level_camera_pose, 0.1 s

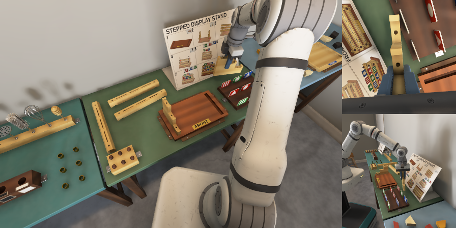R 269 539 646, 0 100 4, 17 3 -99, 16. Camera 673, 0 83 55, 100 0 0
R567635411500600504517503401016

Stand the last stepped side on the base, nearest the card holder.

R563631405502600506490506401000
